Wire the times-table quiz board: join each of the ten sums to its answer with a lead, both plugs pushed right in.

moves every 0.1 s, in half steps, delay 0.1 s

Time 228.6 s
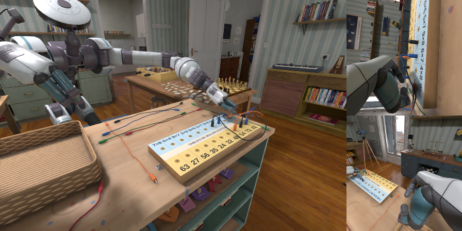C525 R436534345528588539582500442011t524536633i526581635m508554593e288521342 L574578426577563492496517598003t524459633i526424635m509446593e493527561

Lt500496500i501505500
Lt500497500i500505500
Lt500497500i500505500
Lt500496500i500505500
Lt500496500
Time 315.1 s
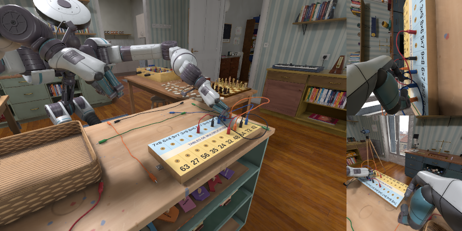C525 R453538369528588540582500442011t524536633i526581635m509554593e303506341 L562571419576564502496502600011t524464633i526419635m508446593e494506552

Re499502498 L480400519502500535500e488422517
L465410542498500550500e486430538
L443442566499500561500
L431476586499500565500
L425494588500502567500
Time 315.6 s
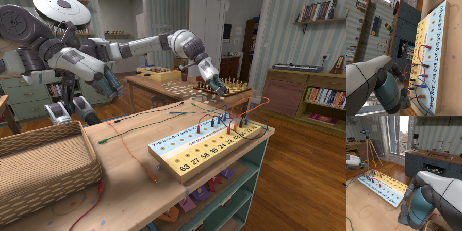C525 R452538368528588540582500442011t524536633i526581635m509554593e303506341 L551553428550587502496500600011t524464633i526419635m508446593e491494563

L424510589500502567500e492528573
L423518587500500567500e491532567
L425526586500500567500e487534564
L424538585502500566500
L425548579502500566500
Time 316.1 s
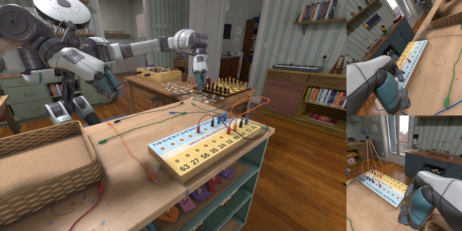C525 R452538369528588540582500442011t524536633i526581635m509554593e303506341 L530556450498600500497500600011t524464633i526419635m508446593e489502581

L426560572501500569500
L432578561501500569500e495562529
L442590545501498564500e499558512
L454596525502498555500
L467592510501500542500
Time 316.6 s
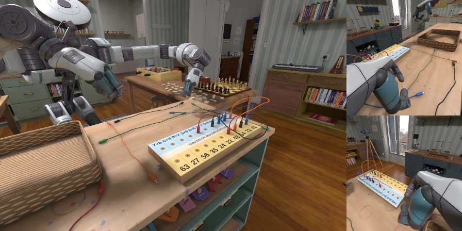C525 R453538369528588539582500442011t524536633i526581635m509554593e303506341 L511573465447585500497498600011t524464633i526419635m508446593e487517587

L479572499501500524500
L486554498
L493530499
hold
hold
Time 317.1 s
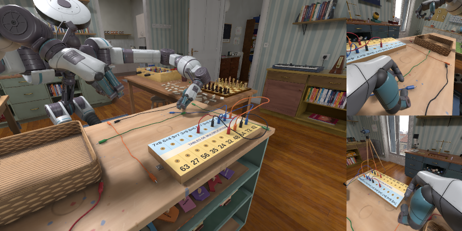C525 R453538368528588539582500442011t524536633i526581635m509554593e303506341 L506587465435576501498497600011t524464633i526419635m508446593e488524585

hold
hold
L482514491e500498500
L468526485497498499500e499502503
L463534485
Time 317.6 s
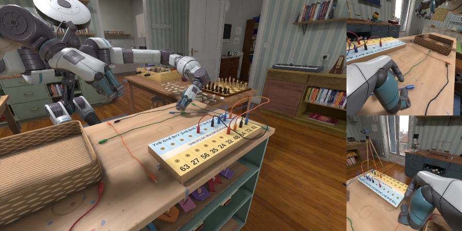C525 R453538369528588539582500442011t524536633i526581635m509554593e303506341 L503589463435576500497498600011t524464633i526419635m508446593e488524585

L473532491
L480528496
L486522498
L493512499
hold
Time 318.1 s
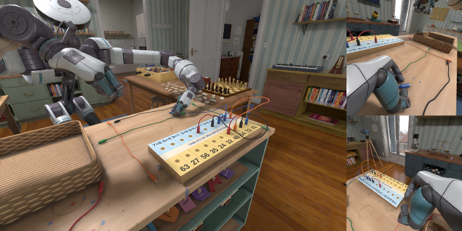C525 R453538369528588539582500442011t524536633i526581635m509554593e303506341 L499595462436577499497498600011t524464633i526419635m508446593e488526586

Lm501499500
hold
hold
hold
hold
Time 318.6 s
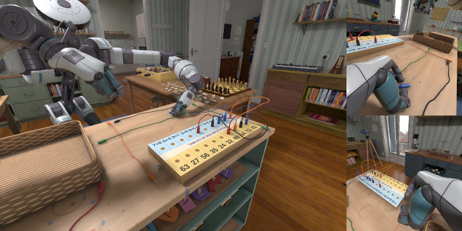C525 R452538368528588539582500442011t524536633i526581635m509554593e303506341 L499595462436577499497498600011t524464633i526419635m509446593e488526586

Lt500497500i501504500
Lt500496500i501505500
Li501505500
Li501505500
Lt499498500i500505500
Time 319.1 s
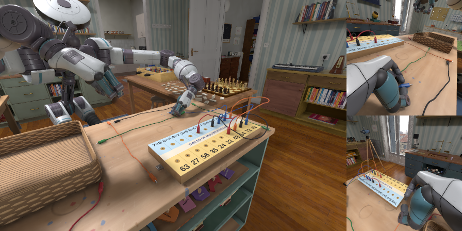C525 R453538369528588539582500442011t524536633i526581635m509554593e303506341 L499595462436577499497499600005t524460633i527425635m509446593e488526586

Lt500498500i500505500
Lt500497500i500505500
Lt500496500i501505500
Lt500496500i500501500
Lt500498499i501503499
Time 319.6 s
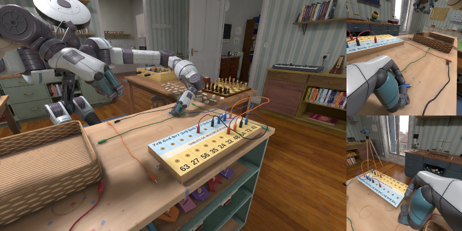C525 R452538369528588539582500442011t524536633i526581635m509554593e303506341 L499595462436577499497499600000t525458634i527431636m509446593e488526586

Lt500494497i501506497m500500497
Lt501491495i502510494m500501496
Lt501490495i502510494
Li502510495m500500496
Lm500500496
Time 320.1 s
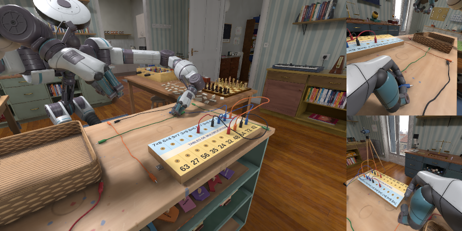C525 R453538368528588539582500442011t524536633i526581635m509554593e303506341 L499595462436577499497498600000t525457633i528431636m509446589e488526586

Lm500500496
Lm500500496
hold
Lm500500496
hold
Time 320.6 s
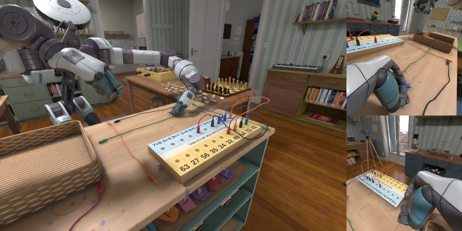C525 R453538368528588539582500442011t524536633i526581635m509554593e303506341 L499595462436577499497498600000t525457633i528432636m509446583e488526586

Lm500500496
hold
hold
Lm500498499
hold
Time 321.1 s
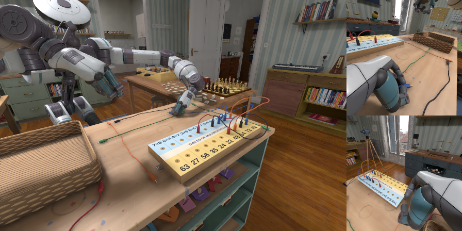C525 R453538368528588539582500442011t524536633i526581635m509554593e303506341 L499595462436577499497498600000t525457633i528432636m509445579e488526586

L504488498
L510470493
L516446483500498496500t501491496i501509495e504474494
L521430474500496491500t500494498i500506497e507462488
L524410463501492479500t500495498i500505497e504448494
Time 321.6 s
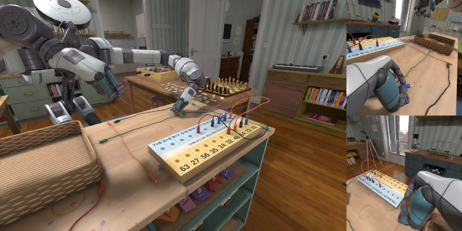C525 R453538369528588539582500442011t524536633i526581635m509554593e303506341 L502586459438578498495498600000t524457633i528432636m509444578e488522585

L530392452500486469500e501434497
L532378444503480461500e498420496
L532378442504478458500t501494497i501506497e501414484
L532380438506480457500t501493497i501507496e500410473
L534384434507480456500t501492496i502508495e498404461
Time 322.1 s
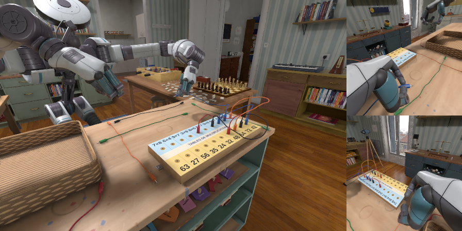C525 R452539369527588540582501442011t524536633i526581635m509554593e303506341 L510559446465593494480499598000t524457633i527432636m509444578e489503581

L541384426507478456500t501491496i502509495e498400445
L543394425510478457500t501490495i502510494e496402428
L550402417510478457500e493404414
L558410411512478456500e496424397
L567424405514478457500e498444378
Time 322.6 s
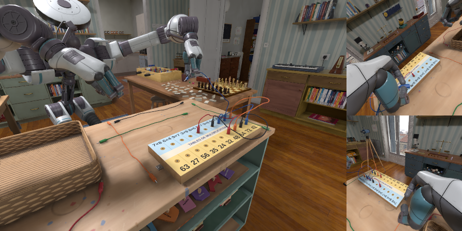C525 R453538369528588539582500442011t524536633i526581635m509554593e303506341 L524532426501600498463502593000t524457633i527432636m509444578e488480563

L571436400517478458500e492448366
L577452395517476458500e480442351
L580464391519476457500e471450338
L581490388520478459500e466472327
L578518388523478460500e460500316
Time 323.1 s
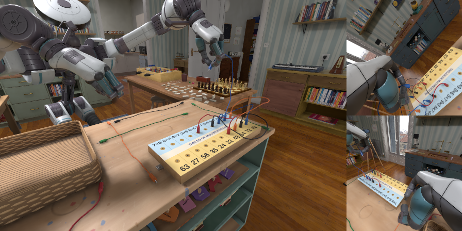C525 R452538369528588539582500442011t524536633i526581635m509554593e303506341 L544520401532593516446504584000t524457633i527432636m509444578e483469525

L562562400524476459500e459524326
L539604421524476459500e469558348
L514632446527476460500e483594384
L496648469528476462500e483604394
L487650482524480468500e487606415
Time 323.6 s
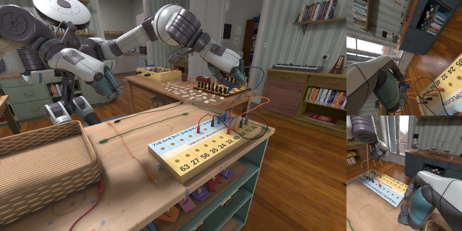C525 R453538368528588539582500442011t524536633i526581635m509554593e303506341 L553542385552574543431506572000t524457633i527432636m509444578e475485490

L485646487518486478500e489602436
L488634495512492488500
L491612495i502510495
L496588500t501492497i502508496
L496566500t500494498i501506497
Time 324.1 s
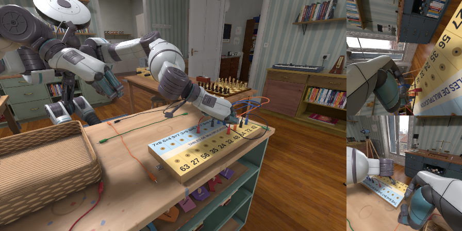C525 R453538368528588539582500442011t524536633i526581635m509554593e303506341 L550572383556564553427507568000t524457633i528432636m509444578e474505480

L498540501t501495498i501505497
hold
hold
hold
hold
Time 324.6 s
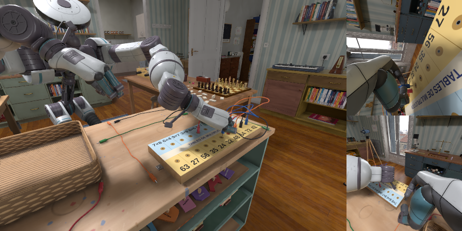C525 R453538368528588539582500442011t524536633i526581635m509554593e303506341 L550577383556564553427507568000t524457634i528432636m509444578e474508479

hold
hold
hold
L500502500
L497504499
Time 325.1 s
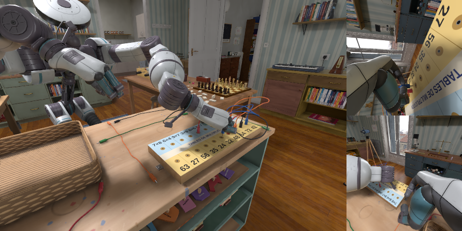C525 R453538368528588539582500442011t524536633i526581635m509554593e303506341 L550577383556564553427507568000t524457634i528432636m509444578e474508479

L494506496
L494508496
L496510497e496500497
L498512501e498500496
L498510501
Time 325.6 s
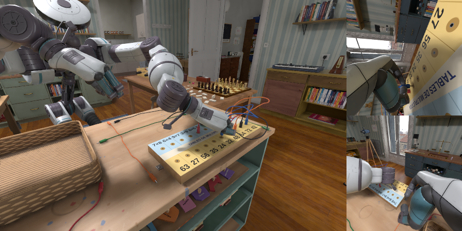C525 R453538368528588539582500442011t524536633i526581635m509554593e303506341 L549579383556564553427507568000t524457634i528432636m509444578e473508478

hold
Lt501494497i501506497
Lt501493497i501507497
Lt501492496i501508496
Lt501491496i502509495
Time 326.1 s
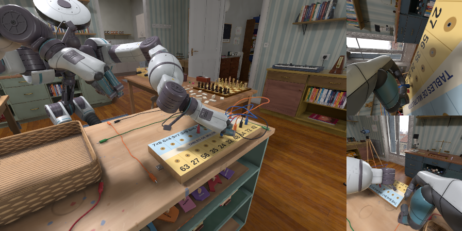C525 R453538369528588539582500442011t524536633i526581635m509554593e303506341 L549579383556564553427508568000t524457633i527432636m509444578e473508478

L499506498t501490495i502510494
L499512498
L499516498
L500518500e503518505
L500516500
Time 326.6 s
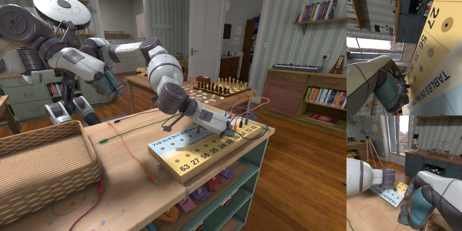C525 R452538369528588539582500442011t524536633i526581635m509554593e303506341 L549581383556564553427508568000t523457633i527431636m509444578e473510478

hold
hold
hold
hold
hold
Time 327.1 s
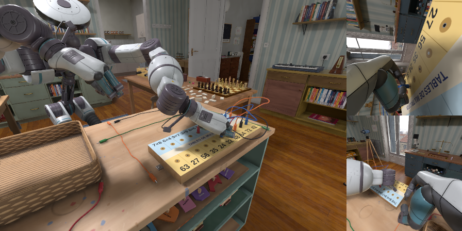C525 R452538369528588539582500442011t524536633i526581635m509554593e303506341 L549581383556564553427508568000t523457633i527431636m509444578e473511478

hold
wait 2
L501504502t503491496i502510495
L501498502t501496499i501505498
L504492504t499500500i500499500
L505488506t499501500
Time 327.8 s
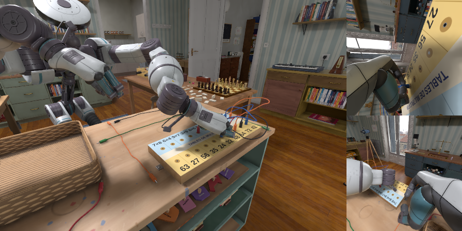C525 R453538368528588540582500442011t524536633i526581635m509554593e303506341 L549581383556564553427507568000t523457633i527431636m509444578e474510479

L507482510
L506480508t500501499i500499499
L505484506t500502499i500498499
Lt499505500i499495500
Lt500503500i499494500m500501505
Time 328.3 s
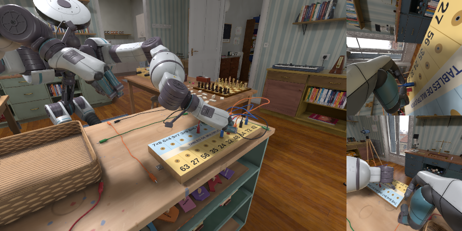C525 R453538369528588539582500442011t524536633i526581635m509554593e303506341 L551577385556564553427507568003t523460633i527428635m509444578e475509481

Lt501501500m500502509
Lt502498500m500502509
Lt501495500i500505500m500501510
Lt501494500i501505500
L500502500i501505500
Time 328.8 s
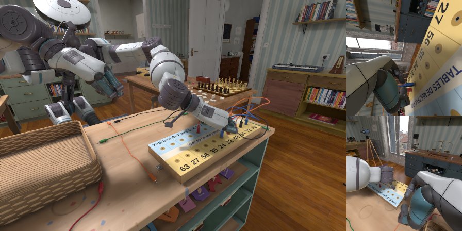C525 R453538368528588539582500442011t524536633i526581635m509554593e303506341 L550577384556564553427507568000t524458633i527427636m509446591e475509481

Lt500497500i501505500
Lt500501500i501505500
Lt500503500i500502500
Lt501496498i501505497m500500499
Lt501490496i501509495m500500496
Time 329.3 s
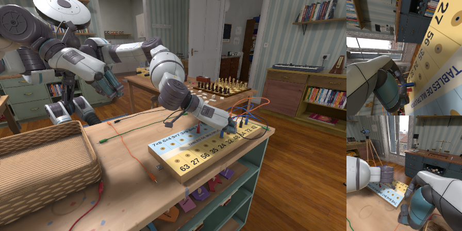C525 R453538368528588539582500442011t524536633i526581635m509554593e303506341 L550578384556564553427507568000t524457633i528431636m509446592e475509480

Lt502486494i502512493
Lt502487494m500500496
Lt502486494i503512494m500500496
L500502500i503512493m500500496
L500504500t502485493i502513492m500500496
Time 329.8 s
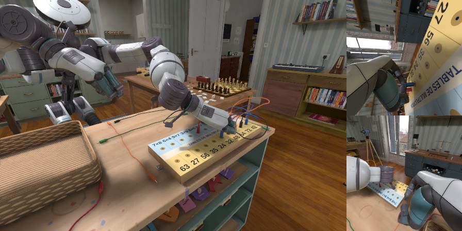C525 R453538369528588539582500442011t524536633i526581635m509554593e303506341 L551577385556564553427508568000t525455633i534432636m509446586e475509481

L497510499i497514491m500500496
L496514500m500500496
L498516501i500515492m500500496
L499522503
L499528503m500499498
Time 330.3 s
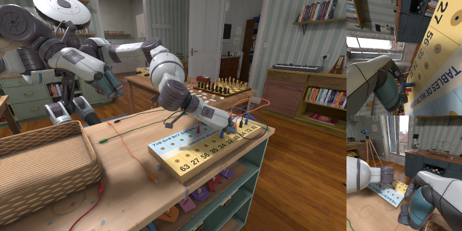C525 R452538369528588539582500442011t524536633i526581635m509554593e303506341 L551578384556564553427508568000t521453633i528432635m509446580e475510480

L498530501
L500528500
hold
hold
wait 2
R495502485 L501516502t504489494i501512493
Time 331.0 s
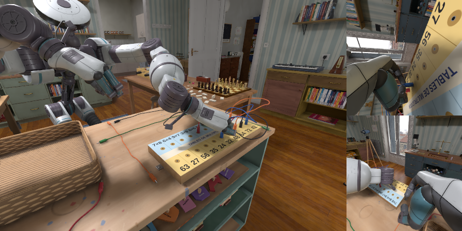C525 R452538369528588539582500442011t524536633i526581635m509554593e303506341 L550579384556564552427508568000t521453632i529432635m509445579e475511480

R483502470 L501512502t504497498i500502497m500501506
R472502453 L501506502t503507500i499491500m500501511
R469502451e462504503 L500500500t502510501i498487501m499499510
R468502453e464500504 Lt502511502i498487502m499499508
R473500464 L499496498i499493501m500500505
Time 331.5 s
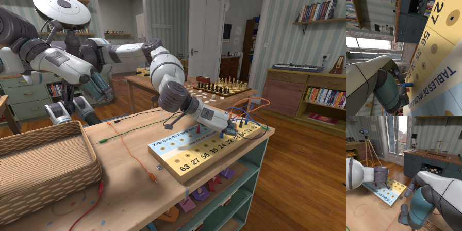C525 R446538359528588540582500442011t524536633i526581635m509554593e295507342 L550579384556564553427507568009t523462633i526421635m508445590e475510480

R485500478 L493482495t501502500i500498500m500500503e496486496
L487464487i500501500m500500503e491474491
R500500500 L486438485m500500501e491462491
L483418488499500503500
L470396499488502512500m500500499
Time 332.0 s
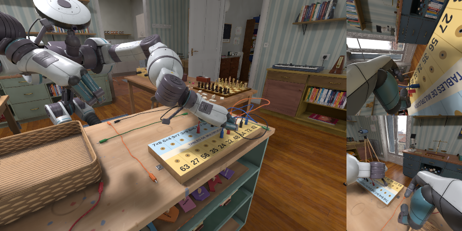C525 R444538356528588540582500442011t524536633i526581635m509554593e293508342 L547569382556564553427507568011t524464633i526419635m508446594e474503480

L452392511478502522500e527426564
L418414523470502530500e535430590
L385450530469504536500e539450597
L367478533468504538500e542478602
L363496534468502538500e539500597
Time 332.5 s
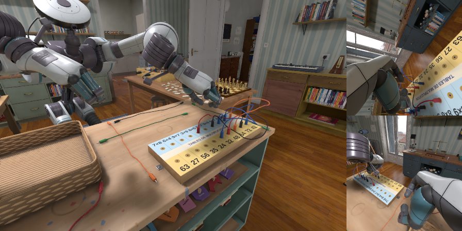C525 R444538356528588539582500442011t524536633i526581635m509554593e293507342 L525551386540586533428506569011t524464633i526420635m508446593e482489501

L364506532468502538500e535514590
L365510534469502540500e531518585
L363512534469502540500e528528580
L363516534469502540500e527534576
L364518532469502540500e524544575
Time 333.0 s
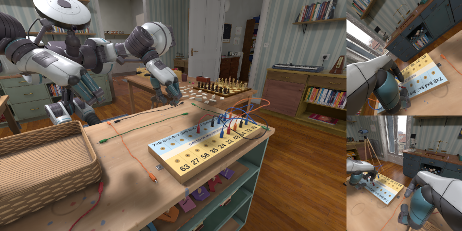C525 R444538356528588540582500442011t524536633i526581635m509554593e293508342 L490554393511599506429504570011t524464633i526420635m508446593e490494521

L366522531467502541500e520552568
L365526529467502541500e518558563
L365532529469502540500
L368542525469502540500
L370554522469502540500e509594540
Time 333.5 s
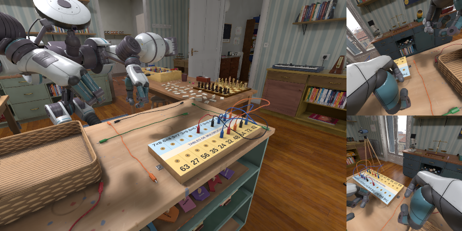C525 R444538356528588539582500442011t524536633i526581635m509554593e293508342 L459559398483597481429501571011t524464633i526420635m508446593e493505534

L380572515469500540500e504608536
L394586508468500538500e497622530
L423592498472500534500
L451592491479502526500
L476576487
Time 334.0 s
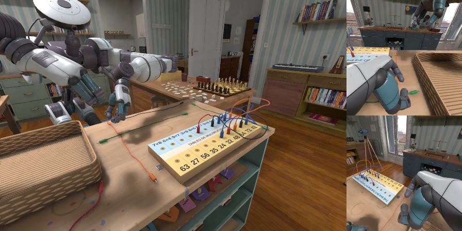C525 R444538356528588539582500442011t524536633i526581635m509554593e293508342 L432579399455579458430498571011t524464633i526420635m508446593e493537542

L488560488e490550498
L495532494498500501500e494522496
Le498508501
L500502500
hold
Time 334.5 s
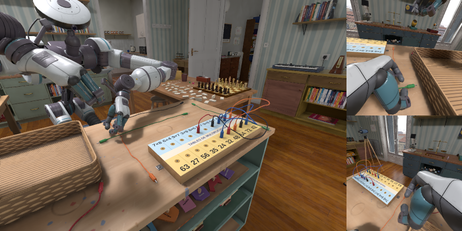C525 R444538356528588539582500442011t524536633i526581635m509554593e293508342 L430587397453577457430497572011t524464633i526420635m508446593e492544542

hold
hold
L493512481500498500500
L487524464498498501500
L482534460498498501500e489530456
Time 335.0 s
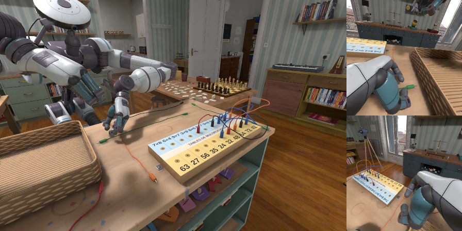C525 R444538356528588539582500442011t524536633i526581635m509554593e293508342 L429589394453577456430498571011t524464633i526420635m508446593e491546538

L487532469
L488526481
L491520491
L495512498
hold
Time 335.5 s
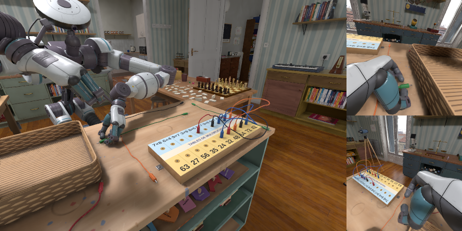C525 R444538356528588539582500442011t524536633i526581635m509554593e293508342 L426595389453576456429498571011t524464633i526420635m508446593e489551533

L500502500
hold
hold
hold
Lt500497500i501503500
Lt500496500i501505500
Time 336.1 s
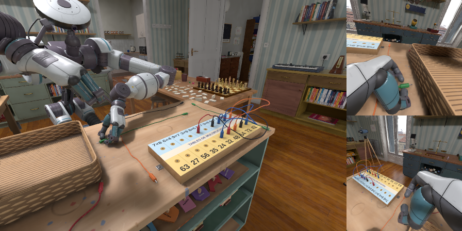C525 R444538356528588539582500442011t524536633i526581635m509554593e293508342 L426595389453576455429498571011t524464633i526420635m508446593e489551533

hold
L502500499i500505500
Lt499498500i500505500
Lt499498500i500505500
Lt500497500i501505500
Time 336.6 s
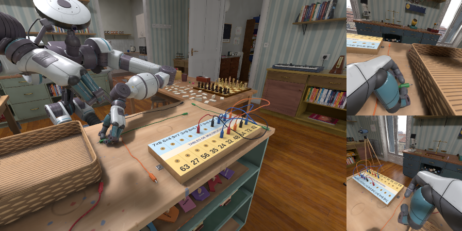C525 R444538356528588539582500442011t524536633i526581635m509554593e293508342 L426595389453576456429498571003t524460633i527427635m508446593e489551533

Lt500496500i501505500
Lt500496500i501505500
Lt500498499i500502499
Lt501494498i501506497m500500497
Lt501490496i502509495m500501496
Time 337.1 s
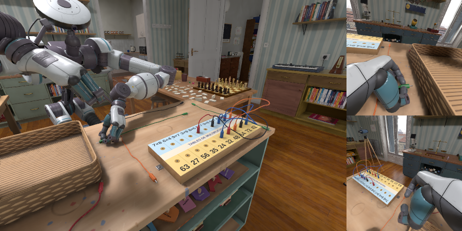C525 R444538356528588539582500442011t524536633i526581635m509554593e293508342 L426595389453576456429498571000t524458633i528431636m508446593e489551533

Lt501489496i502510495
Lm500500496
Lm500500496
Lt501490495m500500496
Lm500500496
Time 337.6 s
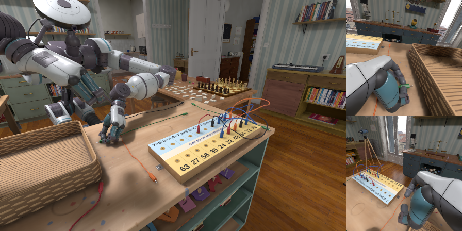C525 R444538356528588539582500442011t524536633i526581635m509554593e293508342 L426595389453576456429498571000t524457634i528432636m508446586e489551533

hold
Lm500500496
hold
Lm500500497
Lm500499498
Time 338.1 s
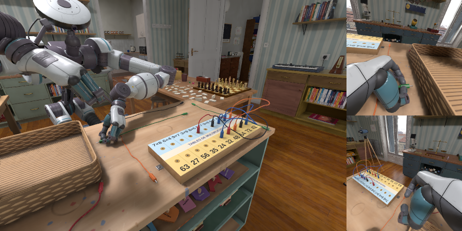C525 R444538356528588539582500442011t524536633i526581635m509554593e293508342 L426595389453576456429498571000t524457634i528432636m508446580e489551533

hold
Lm500498498
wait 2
L502482499
L504460500e507470496
L514432497504500494500e514440488
L526420498510498488500t501493497i501507496e517414480
